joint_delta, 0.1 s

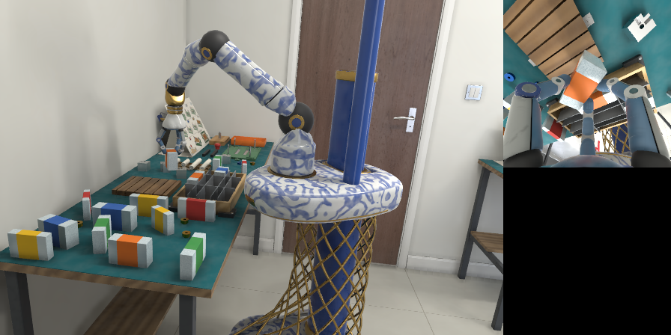R joints 31 47 -43 90 38 57 100, 326 -447 959, 2 -1 -100, -99 10 -2, 39, tips 0 -36 146, 19 13 145, -19 13 145. Torso joints 591. Base. Camera 732 1012 1342, -44 -85 -28, -89 45 5

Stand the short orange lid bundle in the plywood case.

R516474459572521481561484t500509498i494494498m505494498
